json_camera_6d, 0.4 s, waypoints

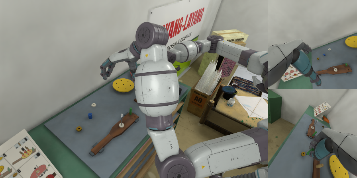R 130 19 1167, -9 80 60, -74 35 -58, 4, tips 21 46 153, 33 72 154, 9 69 154. L -54 -44 736, -7 78 63, 92 30 -27, 119, tips 21 14 152, 30 -130 154, 6 -130 154. Base. Camera 1677, 7 -78 -63
{"right": {"position": [0.130, 0.019, 1.167], "rotation": [0.670, 0.495, -0.553, -0.736, 0.348, -0.580], "gripper": 0.004, "thumb": [0.021, 0.046, 0.153], "index": [0.033, 0.072, 0.154], "middle": [0.009, 0.069, 0.154]}, "left": {"position": [-0.054, -0.044, 0.736], "rotation": [0.394, -0.556, 0.732, 0.917, 0.297, -0.268], "gripper": 0.119, "thumb": [0.021, 0.014, 0.152], "index": [0.030, -0.130, 0.154], "middle": [0.006, -0.130, 0.154]}, "base": [0.000, 0.000, 0.000]}

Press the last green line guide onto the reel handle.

{"right": {"position": [0.038, 0.094, 1.071], "rotation": [0.670, 0.499, -0.550, -0.736, 0.344, -0.584], "gripper": 0.000, "thumb": [0.022, 0.055, 0.150], "index": [0.032, 0.066, 0.152], "middle": [0.009, 0.066, 0.153]}, "left": {"position": [-0.054, -0.044, 0.736], "rotation": [0.394, -0.557, 0.731, 0.916, 0.297, -0.268], "gripper": 0.119, "thumb": [0.021, 0.013, 0.152], "index": [0.030, -0.130, 0.154], "middle": [0.006, -0.130, 0.154]}, "base": [0.000, 0.000, 0.000]}
